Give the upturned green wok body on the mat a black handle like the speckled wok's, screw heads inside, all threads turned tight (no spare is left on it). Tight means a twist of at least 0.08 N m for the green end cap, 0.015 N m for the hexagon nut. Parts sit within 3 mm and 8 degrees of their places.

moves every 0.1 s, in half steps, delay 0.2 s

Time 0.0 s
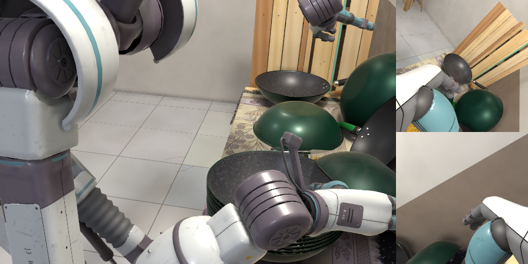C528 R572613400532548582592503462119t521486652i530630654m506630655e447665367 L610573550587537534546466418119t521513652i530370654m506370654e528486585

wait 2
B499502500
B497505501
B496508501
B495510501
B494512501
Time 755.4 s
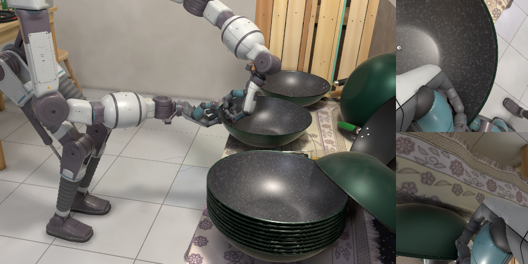C528 R529678640584450478554579528000t524547633i527569636m509556579e372658599 L531678640418547533472418549000t526451631i528433634m508444597e505584717

hold
Lt499498499i501504498
hold
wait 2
Lt499498499i501504498
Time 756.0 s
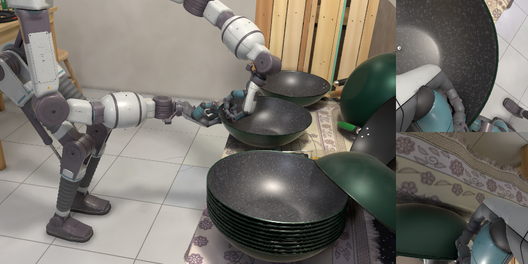C528 R529678640584450478554579528000t524547633i527569636m509556579e371658599 L531679640418547533472418549000t524450631i528433635m508444597e505584717

Lt499504502i501498501
Lt498507502i502495501
Lt498508501i502494500
Li501495500
Lt501504500i499497500
Lt502502500i497499500
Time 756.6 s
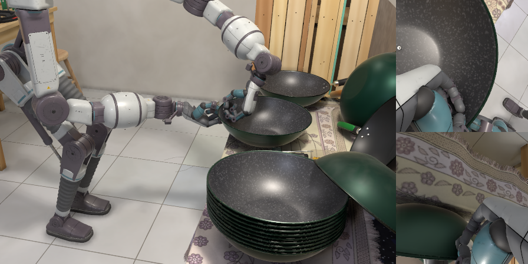C528 R529678640584450478554579528000t524547633i527569636m509556579e372658599 L531678640418547533472418549001t522457633i530428635m508444597e505584717

Lt503501500
Lt502499500i498501500
Lt502495499i500504499
Lt501492498i501508498
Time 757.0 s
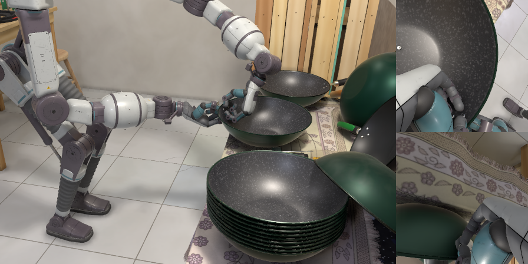C528 R529678640584450478554579528000t524547633i527569636m509556579e372658599 L531678640418547533472418549003t524459632i527427635m508444597e505584717

Lt501491498i501509498
Lt499494499i501507498
hold
hold
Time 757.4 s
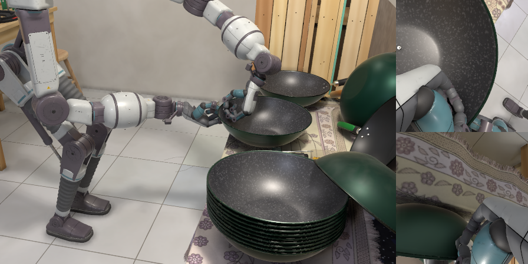C528 R529678640584450478554579528000t524547633i527569636m509556579e372658599 L531678640418547533472418549000t526451631i528433634m508444597e505584717

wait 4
Lt500498499
hold
Lt501500500i500502499
Rt501506497i502493496 Lt500506501i500497500
Lt499509502i500494501
Li500494501
hold
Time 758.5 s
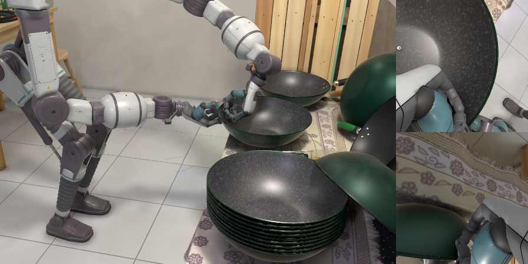C528 R529678640584450478554579528000t525547633i528569636m509556579e372658599 L531678640418547533472418549000t524456632i528429635m508444597e505584717

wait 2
Lt500499500
Lt500500501i499499500m500501498
Li499498500m500501496
Lm500501497
Lt500497500i500504500m500501498
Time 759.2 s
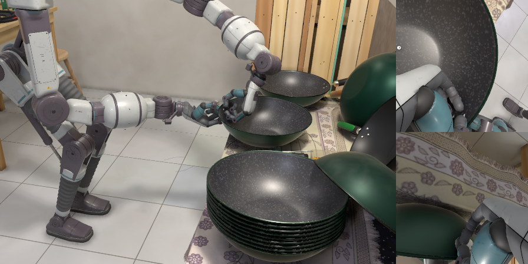C528 R529678640584450478554579528000t525547633i528569636m509556579e372658598 L531678640418547533472418549002t524458633i527426635m508445595e505584717

Lt500495500
Li500505500
Lt500496500i500505500
Lt500502500i500505500
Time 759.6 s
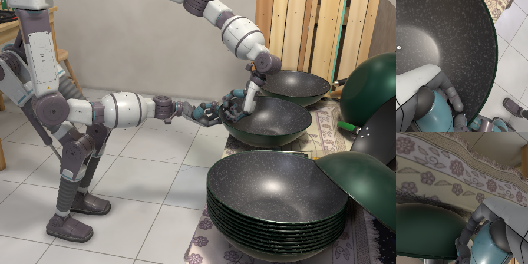C528 R529678640584450478554579528000t525547633i528569636m509556579e372658598 L531678640418547533472418549000t524454633i527429636m508446593e505584717

Lt500501500i500501500
Lt501498498i501503497m500500498
Lt501496498i501503497m501501496
Lt501495498i501505497
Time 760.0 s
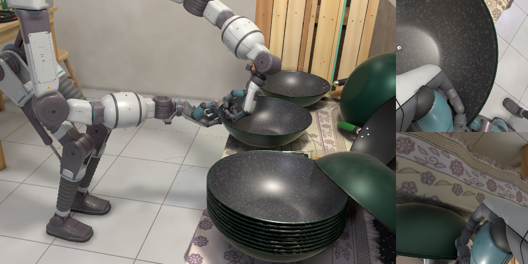C528 R529678640584450478554579528000t525547633i528569636m509556579e372658598 L531678640418547533472418549000t524454633i527432636m508446593e505584717

Rt500505498 Lt501494498m500500496
Rt500506498i500493496 Li501506497m500500496
Lt501493498i501507497m500500496
Lt501493497i501507496m500500496
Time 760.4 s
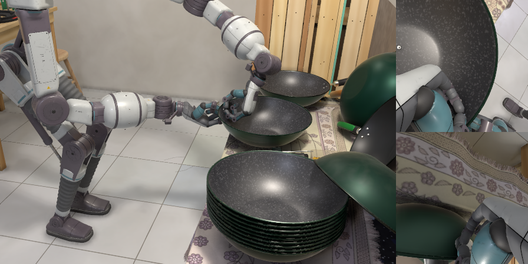C528 R529678640584450478554579528000t525547633i528569636m509556579e372658598 L531678640418547533472418549000t524454633i527431636m509446588e505584717

Rt501506497 Li501508496m500500496
Lt502492496i502509495m500500496
hold
Lm500499497
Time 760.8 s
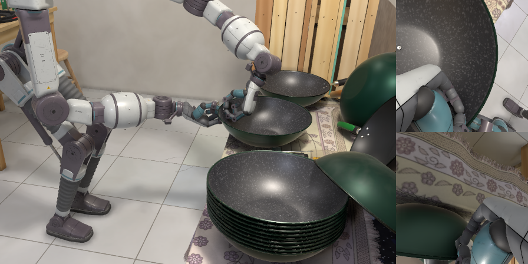C528 R529678640584450478554579528000t524547633i527568635m509556579e372658598 L531678640418547533472418549000t524453633i527431636m509446583e505584717

L500500500495504503500
L500500500483510507500
Rt501505498i501494497 L500502498474514511500m500499498
Rt501506498 L500502500470516512500
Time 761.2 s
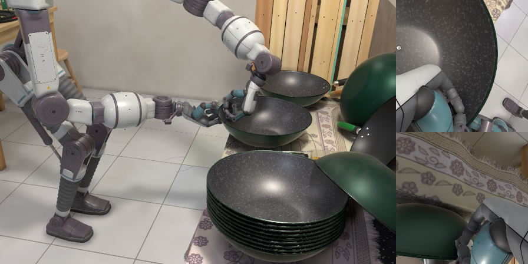C528 R529678640584450478554579528000t524547633i527568635m509556579e372658598 L531678640418547533476420555000t524453633i528431636m509445580e504585717

Ri501493496 L500500498468516513500
L500500498468516515500e490520482
Rt501506497 L498500498476512513500
L498500500489506506500
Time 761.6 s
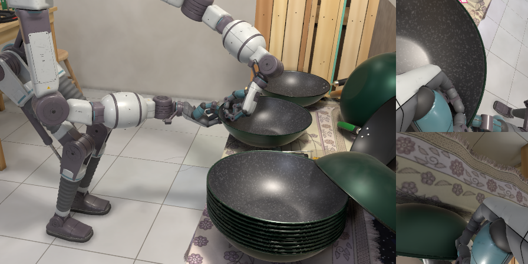C528 R529678640584450478554579528000t524547633i527568635m509556579e372658599 L531679640418547532491434574000t524451632i528432636m509445578e502590714

Lt500496499
L500498502500500500500
hold
Li501508496
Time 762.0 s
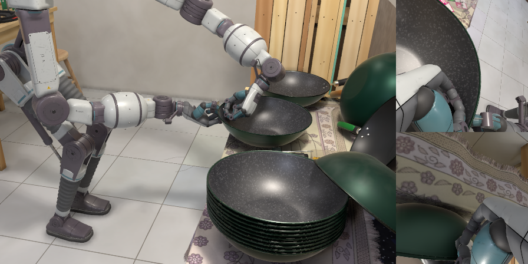C528 R529677640584450478554579528000t524547633i527568635m509556579e372658599 L531679640417546532495438578000t525448631i528433635m509445578e501592712

hold
Lt501496499
Lt501495498
Lt501496499i502507496m500500501
Lt500501500i500502498m500501506
Lt500506501i500497499m500499509
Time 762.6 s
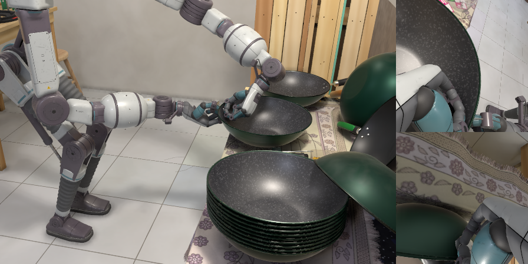C528 R529678640584450478554579528000t524547633i527568635m509556579e372658599 L531679640417546532495438578000t524448631i528433636m509445578e501592712

Lt500508502i499494500m500501512
Lm500500510
Lt499505502
Lt500502501
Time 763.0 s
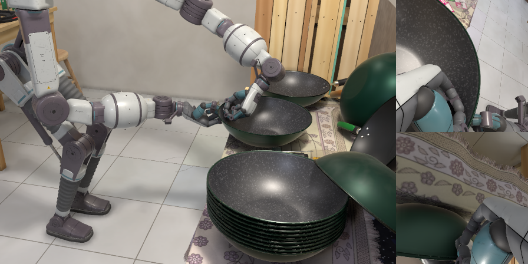C528 R529678640584450478554579528000t524547633i527568635m509556579e372658598 L531679640417546532495438578000t525455633i527428635m509446591e501592712

hold
L500500500509496496500
L500498500526486489500
L500498502541478482500
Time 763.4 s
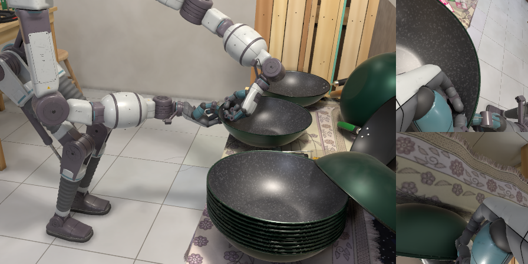C528 R529678640584450478554579528000t524547633i527568635m509556579e372658598 L531679640417546532495437577000t524456633i527427636m509445593e502591713

L500498502545476479500e518458519
L498498500535482483500
L498500500519490492500
hold
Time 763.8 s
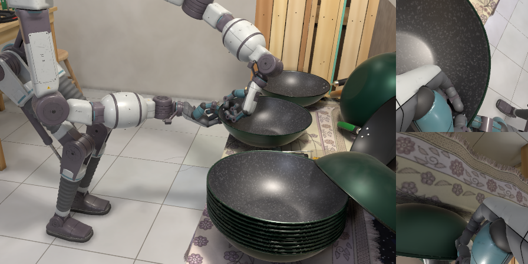C528 R529678640584450478554579528000t524547633i527568635m509556579e372658598 L531678640419547533474419552000t524456633i527427636m509445593e505584717

hold
hold
L500500500485508505500t499500500
L500502498470516512500
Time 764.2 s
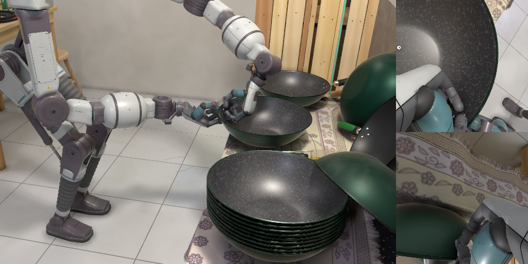C528 R529678640584450478554579528000t524547633i527568635m509556579e372658598 L531678640418547533473417549000t525456633i527427636m509445593e505583716

L500504500465520517500
L500502498465520517500
L500502498467518517500
L499502496468518515500
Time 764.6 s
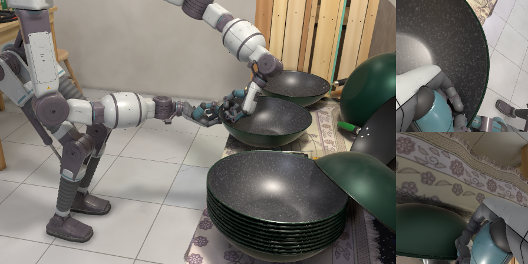C528 R529678640584450478554579528000t524547633i527568635m509556579e372658599 L531679640418546533489430571000t524456633i527427636m509445593e502590714

L500502498480512510500
hold
hold
hold
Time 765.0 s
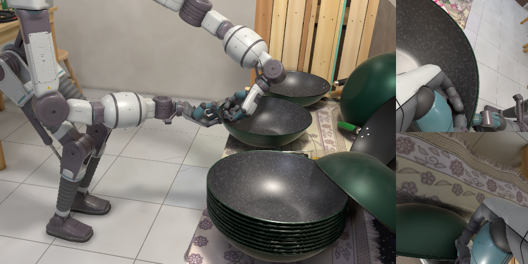C528 R529678640584450478554579528000t524547633i527568635m509556579e372658599 L531679639417545533500442581000t524456633i527427636m509445593e500593709

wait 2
L498502500
hold
L498500502
Lt501500500
hold
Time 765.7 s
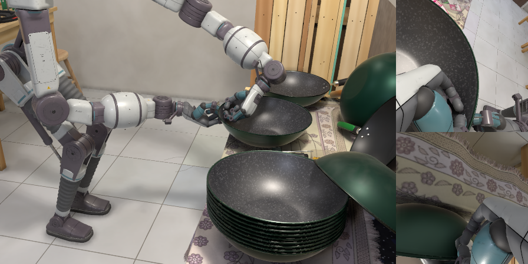C528 R529678640584450478554579528000t524547633i527568635m509556579e372658598 L531679639417545533500441581000t524456633i527427636m509445593e500593709

hold
L498502498t500497500i500504500
Lt500496500i500505500
L498500498
Lt500501500i501505500
